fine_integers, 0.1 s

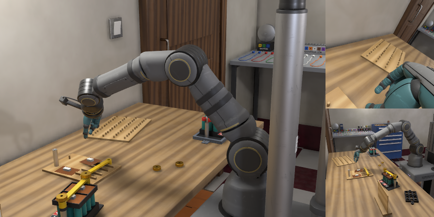R 613 -22 101, 33 8 -94, 24 -97 0, 11, tips 13 23 104, 13 57 105, 6 36 62. Base. Camera -256 895 573, 51 -81 -30, -85 -53 -3
61284,-2247,10079,-30340,-3725,-5374,1112,1258,2272,10407,1273,5660,10506,560,3627,6195,0,0,0

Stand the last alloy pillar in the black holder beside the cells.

65069,2936,10207,-28668,-6993,-6799,1122,1242,2271,10402,1261,5646,10500,554,3697,6185,4,0,0
